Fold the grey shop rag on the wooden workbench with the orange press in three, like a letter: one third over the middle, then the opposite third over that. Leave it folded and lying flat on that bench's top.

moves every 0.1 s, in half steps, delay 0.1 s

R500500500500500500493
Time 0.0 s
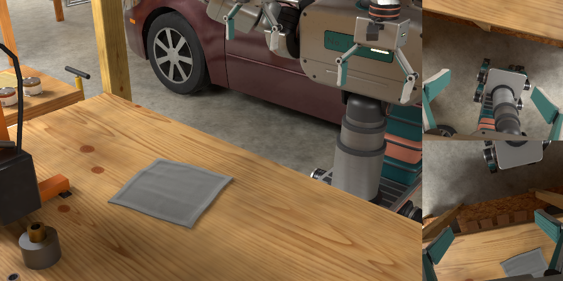C529 R526605580500600500574500432144e478569643 L591613509500600500426500567144e656572460

R498502490499510499500
R493504475497526497487
R487508458498538496500
R484510444497544494494
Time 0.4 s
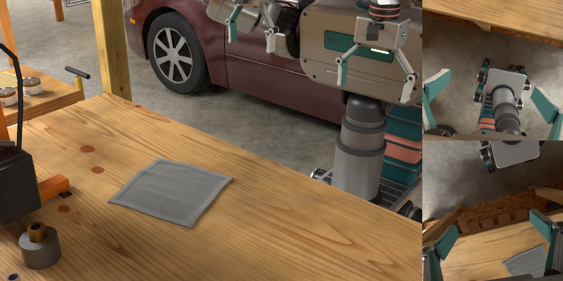C529 R525605576501600499565498424131e477570641 L591613509500600500426500568144e656572461

R483514436497546494500
R482514431496548496494
R480514430496548496500
R480514433496546496494
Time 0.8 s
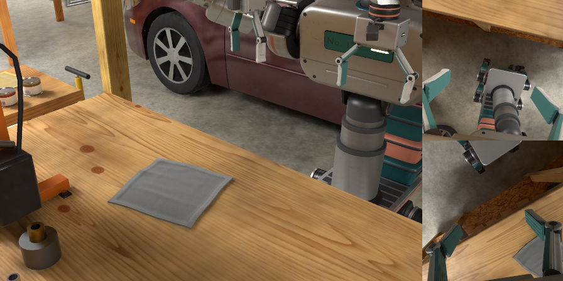C529 R522607565504600497541495409118e477572634 L591613509500600500426500568144e656572461

R480514433496546496500
R480514433496546496494
R482514431496546496500
R482514431494546495493
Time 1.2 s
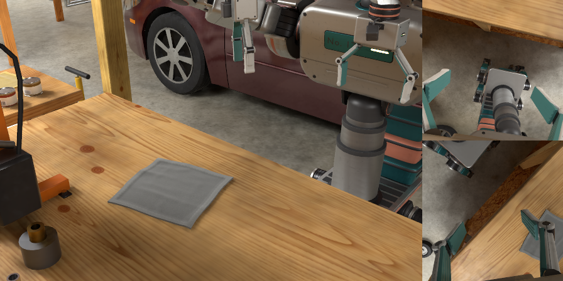C529 R518610553505600494513493401106e477574626 L591613509500600500426500568144e656572461

R480516433494546495500
R480516433494546495494
R480516433496546496500
R480516433496546496494
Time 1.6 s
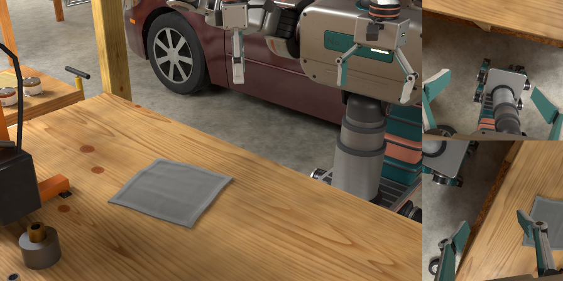C529 R515612543506599490489491401092e477577621 L591613509500600500426500568144e656572461

R480518433496546496500
R480518433496548496494
R480518433496548496500
R482518431496546496494e508524456
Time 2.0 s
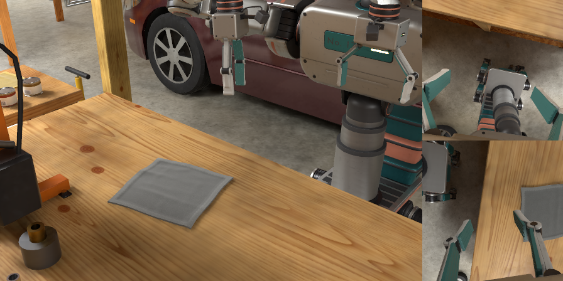C529 R511616529506599486457490410080e478580612 L591613509500600500426500568144e656572461

R480518433496546496500
R482520434496546496493
R480520433494546497500
R482520434494546497494
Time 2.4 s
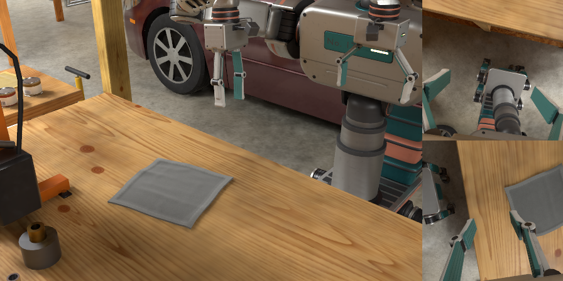C529 R508619518504598483434490426067e480584604 L591613509500600500426500568144e656572460

R482522434496546496500
R480522436496548496494
R479524434496548496500
R480524436496546496494
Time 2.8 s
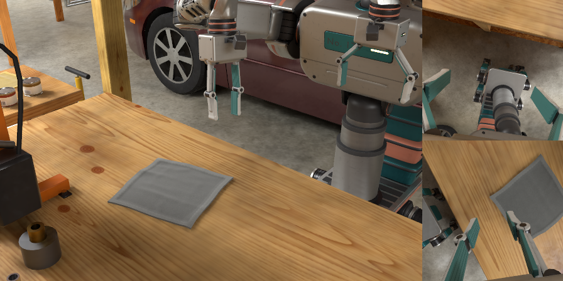C529 R505623507501598480417490445054e483586598 L591613509500600500426500568144e656572461

R480526436494546495500
R480528436496546496493
R482528437496546496500
R482530437494546497494
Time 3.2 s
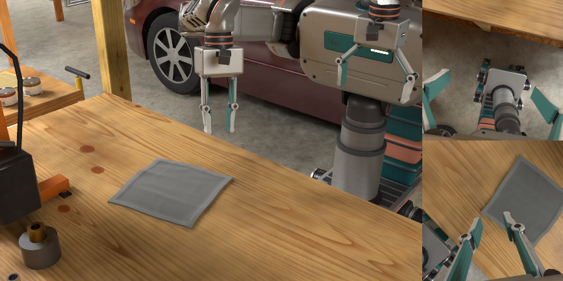C529 R501628495498598478404493474041e488590588 L591613509500600500426500568144e656572461

R483534438494546497500e531530452
R482536440494548497494
R482540443496548496500
R484542444496546496500
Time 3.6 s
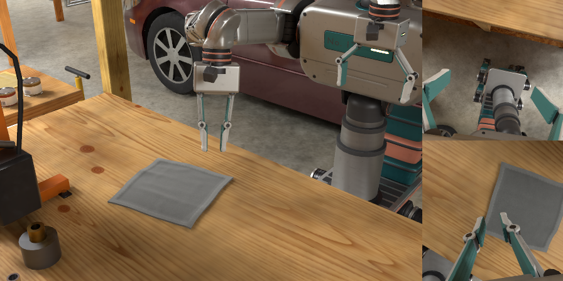C529 R498634484494597477400495503029e494594580 L591613509500600500426500568144e656572461

R485548451496546496500
R488554457496546496500
R490554466494546497500
R493550478496546496500
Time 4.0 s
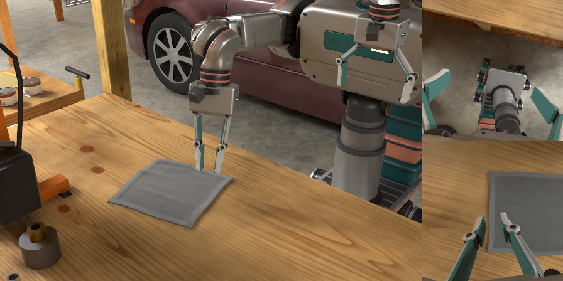C529 R496642477491597477404498527029e499598574 L591613509500600500426500568144e656572461

R495534490496536496500
R498518496497522497500
R500506500
hold
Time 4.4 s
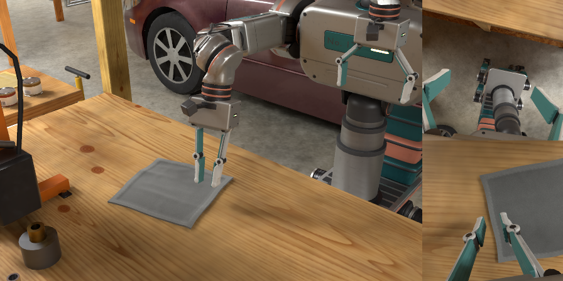C529 R495647475489597477411500546029e501602572 L591613509500600500426500568144e656572461

hold
R500504500
R506522497
R508542494e501518499
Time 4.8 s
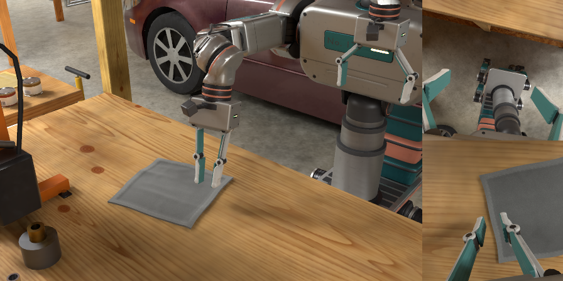C529 R496648475489597477411500546029e500603572 L591613509500600500426500568144e656572461

R508554494e499524499
R504552496
R503544500
R500532500
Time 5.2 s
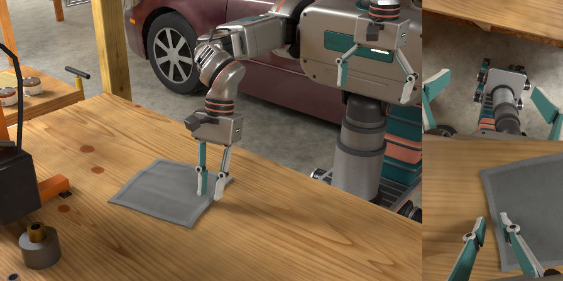C529 R497657474489597477411500546029e500607572 L591613509500600500426500568144e656572460

hold
R500508500
hold
hold
hold
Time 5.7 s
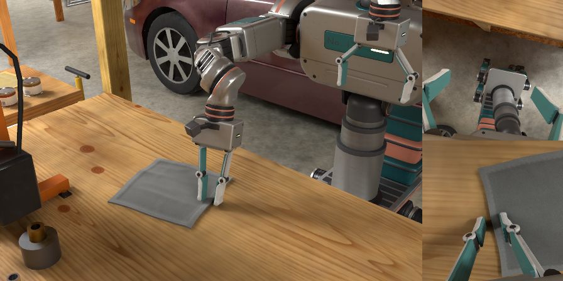C529 R497659474488597477411500546029e500608572 L591613509500600500426500568144e656572460

R497506503500498500493
R494506503500498500486
R490506505
R489504506500500500481
R490504505
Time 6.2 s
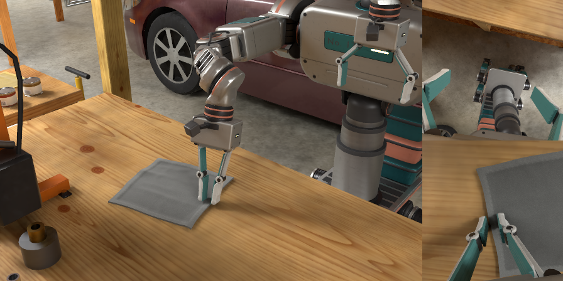C529 R496659474488597477411500545011e499609573 L591613509500600500426500568144e656572460

R490502505
hold
hold
hold
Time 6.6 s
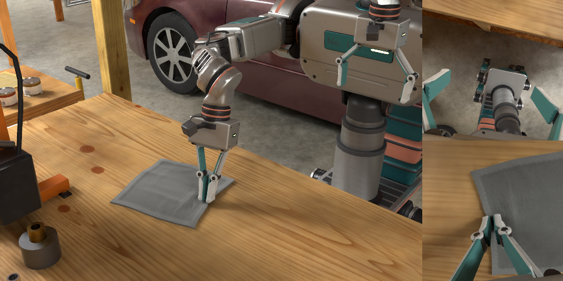C529 R494659475488596477411500545007e498609574 L591613509500600500426500568144e656572460

R500502500500500500495
hold
hold
hold
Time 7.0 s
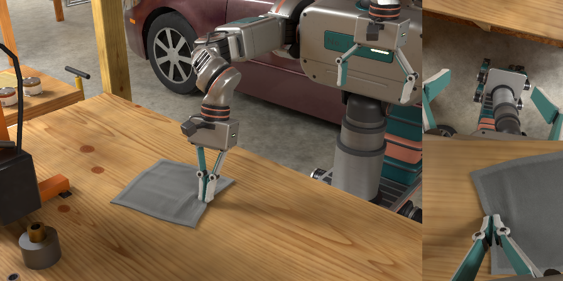C529 R494659475488597477411500545003e498609574 L591613509500600500426500568144e656572460

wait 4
R494492503494500486500
R486482506488500472500
R475476512483502463500
R471474514480500460500
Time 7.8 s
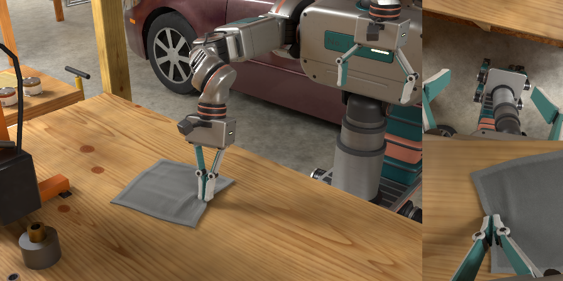C529 R493658476497596473411510545003e494610578 L591613509500600500426500568144e656572460

R472478515479500461500
R471482514479500461500
R468488517480500460500
R464492518480500460500
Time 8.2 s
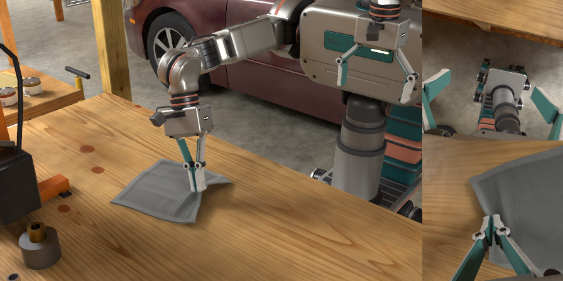C529 R489654478516591463416533543002e489614584 L591613509500600500426500568144e656572460

R460496520479500461500
R456498522482500464500
R450500525486500474500
R445506528
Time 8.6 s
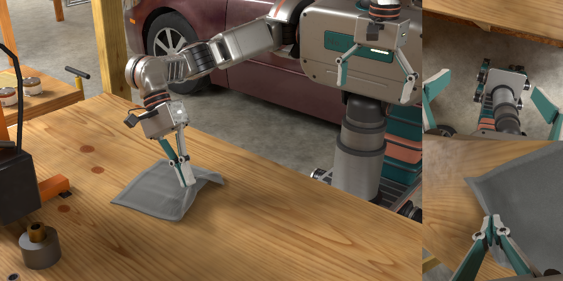C529 R481653482539578451428558537002e485621591 L591613509500600500426500568144e656572460

R447512528
R454518523
R470516515
hold
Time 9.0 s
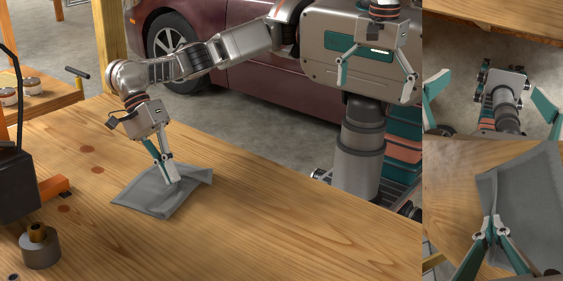C529 R472655487542576450430562536002e483621593 L591613509500600500426500568144e656572460

hold
hold
R500500500500500500510
R500502500500500500509
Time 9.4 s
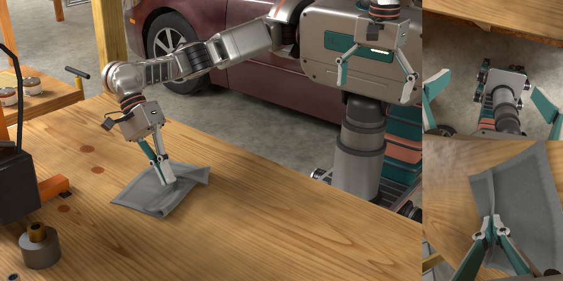C529 R471656487541576450430562536002e483621593 L591613509500600500426500568144e656572461

hold
hold
R500498500501500501512
R496494502506500514500
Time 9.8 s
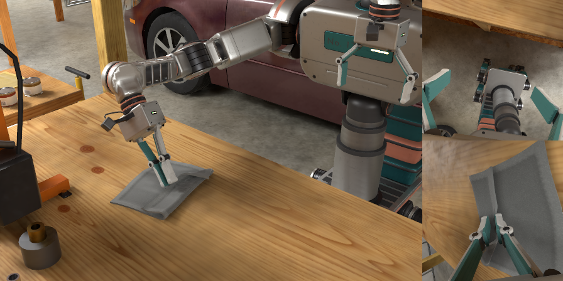C529 R471656487541576450430562536012e483621593 L591613509500600500426500568144e656572460

R494490503514500526522
R494490503520500537500
R496494502522500542500
R499498501522500542500
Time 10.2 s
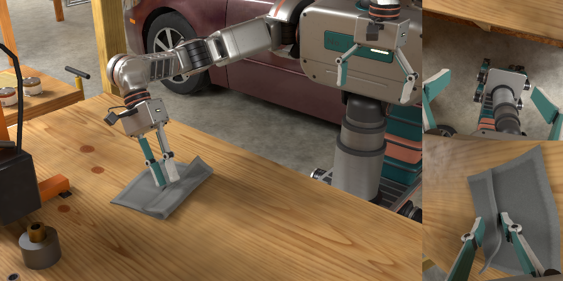C529 R470654488528585457421547540034e484615592 L591613509500600500426500568144e656572461

R500500500519500539500
R500500500514500526500
R500500500506500514503
hold
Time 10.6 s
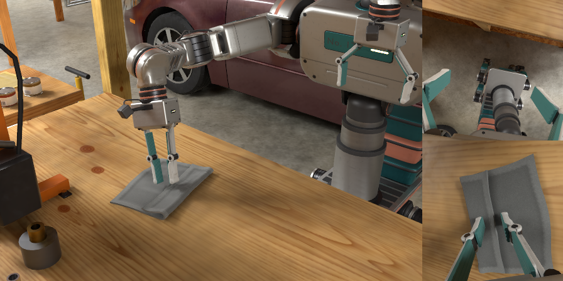C529 R470654488510593466414525544034e485611590 L591613509500600500426500568144e656572460

hold
hold
hold
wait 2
R464478518508500512492e501478499
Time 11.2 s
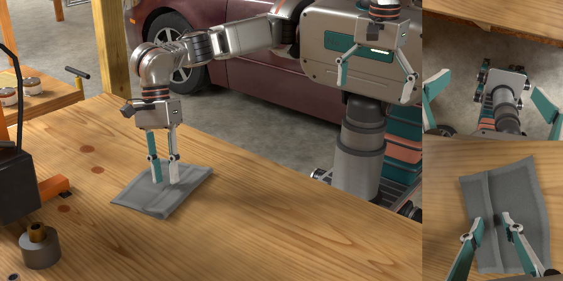C529 R470654488509594466414524544037e484611590 L591613509500600500426500568144e656572460

R425458537514500523500e501454501
R392452555518500533500e499444504
R389468558518500533500
R420486543512500525500
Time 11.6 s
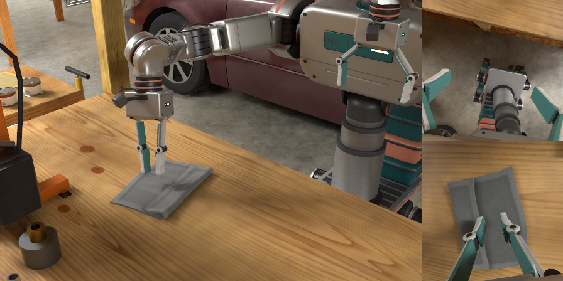C529 R457648494496596473411509545029e484603590 L591613509500600500426500568144e656572461

R457496520
R489498506
hold
hold
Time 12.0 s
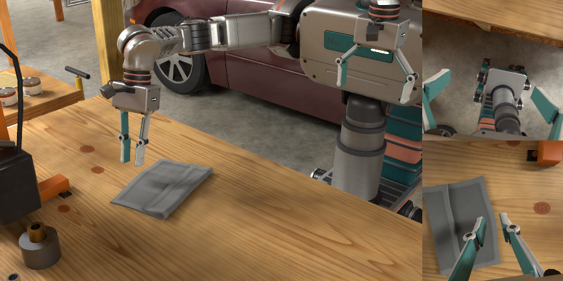C529 R450647498488597477411500545029e484602591 L591613509500600500426500568144e656572460

R507526504
R516548509
R516562509
R509554505
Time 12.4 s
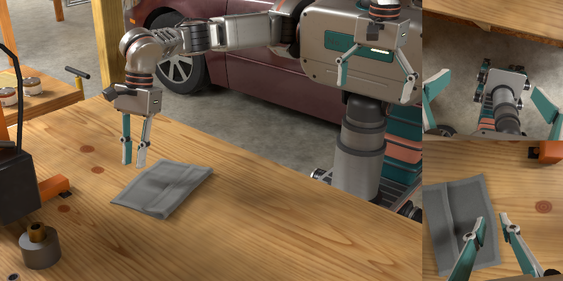C529 R451652499488597477411500545029e482606594 L591613509500600500426500568144e656572460

R501540501
R501526499500500500493
R504514498
R506506497500500500488
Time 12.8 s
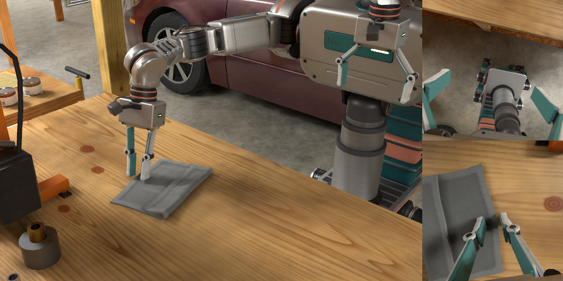C529 R452659499488597477411500545026e481609595 L591613509500600500426500568144e656572461

R508504497
R508504494501500499494
R511504494
R508502494
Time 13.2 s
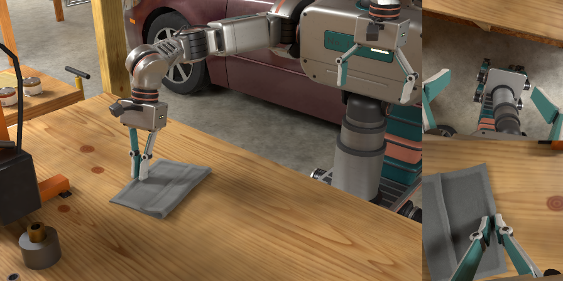C529 R453659499488597477411500545006e482609594 L591613509500600500426500568144e656572460

hold
hold
hold
R501502499500500500495
hold
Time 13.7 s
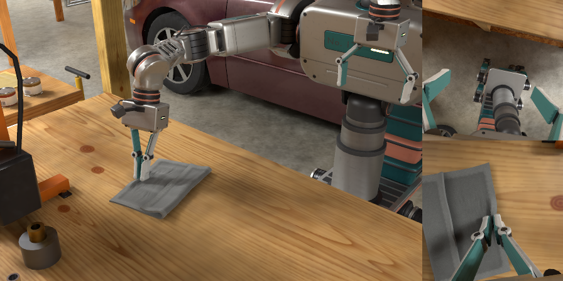C529 R454659498489597477411500545006e482609594 L591613509500600500426500568144e656572461

hold
hold
hold
hold
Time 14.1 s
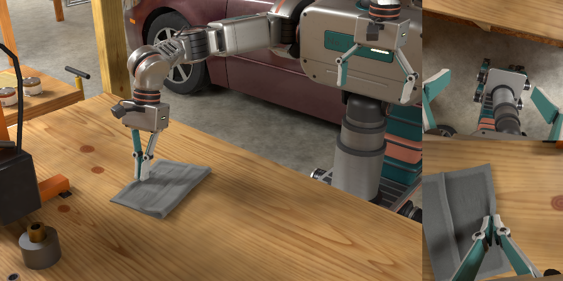C529 R454659498489597477411500545003e482609594 L591613509500600500426500568144e656572461

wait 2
R507490498506500514500
R514482494514500526500
R524474489518500536500
R526474486520500540500
R529478483520500540500e538450453
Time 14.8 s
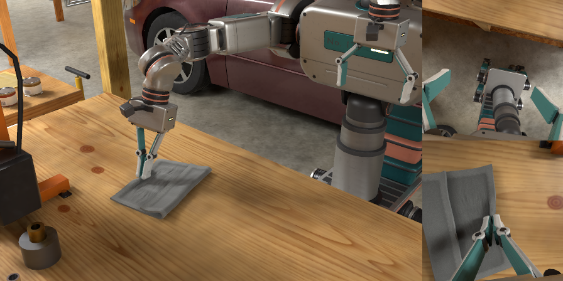C529 R456657497477596483412487545003e484606591 L591613509500600500426500568144e656572461

R529482483520500540500e545446449
R532484483521502539500e554444444
R535484483521500539500e561448442
R539490481521500539500e570458436
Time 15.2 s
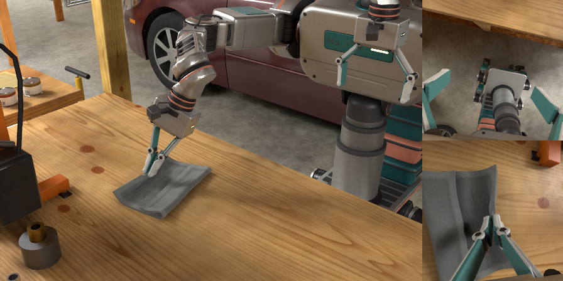C529 R462653494452588496419458541003e494595580 L591613509500600500426500567144e656572461

R542494478520500537500e577470435
R547496475514500526500e570476448
R548496474
R550498475
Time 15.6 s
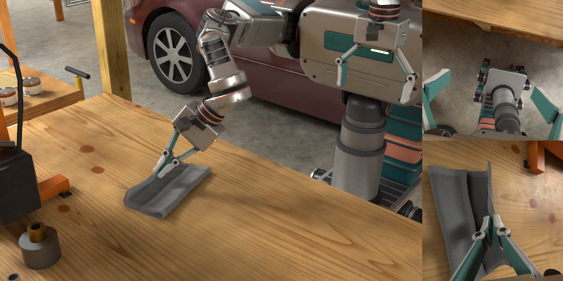C529 R469652491437577504429440536003e503591572 L591613509500600500426500568144e656572461

R550504475
R551508474
R551510474
R547512475499500501500
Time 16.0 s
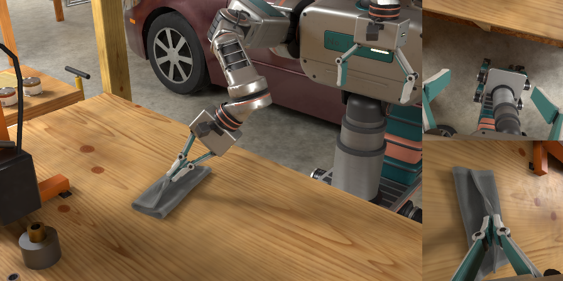C529 R479653486436576504430439536003e512591565 L591613509500600500426500567144e656572461

R537510480e526522478
R525508488e514520488
hold
hold
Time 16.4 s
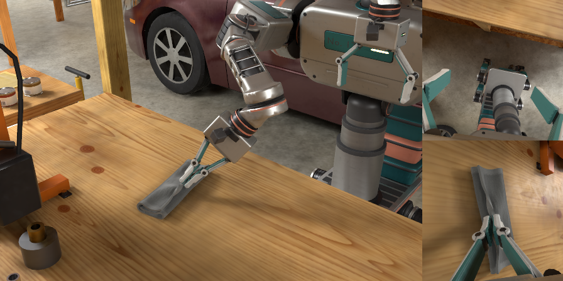C529 R485654482435576504430439536003e516594563 L591613509500600500426500568144e656572461

R500500500
hold
R500500500500500500510
R500500500500500500509
hold
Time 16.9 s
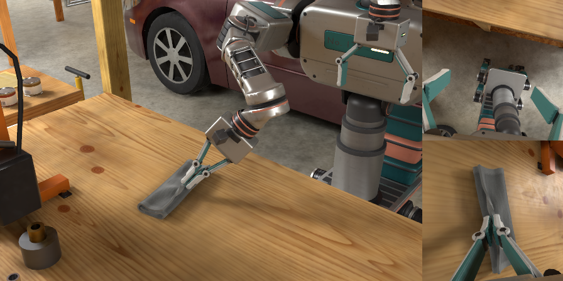C529 R485654482435576504430439536005e515594563 L591613509500600500426500568144e656572461

hold
hold
hold
hold
hold
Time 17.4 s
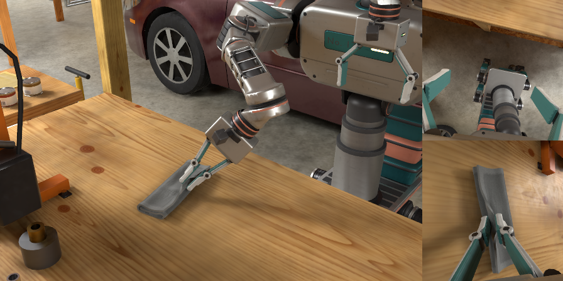C529 R485654482435576504430439536012e515594563 L591613509500600500426500568144e656572461

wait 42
R500500500500500497512
R501498499494500486500
R506494497486500474522e464482524
R506496497482500464500
R506502497480500460506
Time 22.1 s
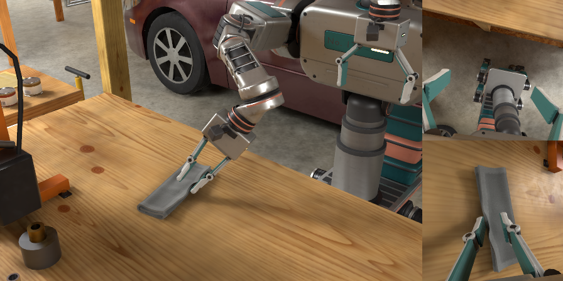C529 R485654482443582500425447539034e513593564 L591613509500600500426500568144e656572461

R504510498478500458500
R506514497478500458500
R511512494478500458500
R522508491480500460504
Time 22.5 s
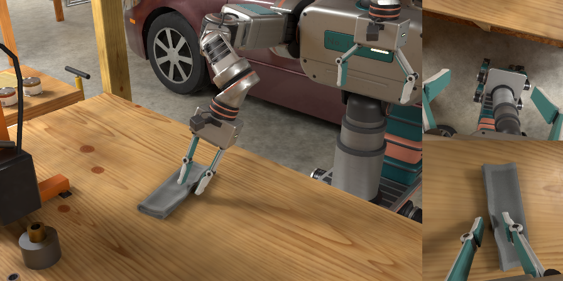C529 R487656481467594488414476544036e500595573 L591613509500600500426500568144e656572460

R532498483485500472500
R537488480492500485540
R536470482498500496540
R530452485500500500540
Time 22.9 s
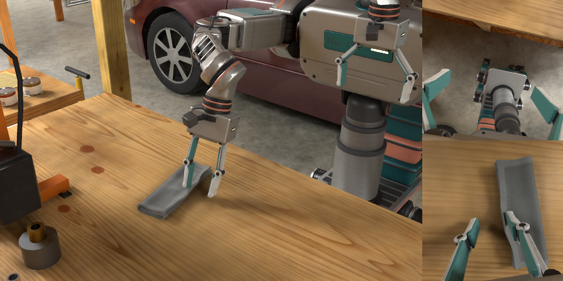C529 R493654478479596482412490546079e499597574 L591613509500600500426500568144e656572461

R522432488500500500540
R517416491500500500540
R514406494500500500538
R513406495
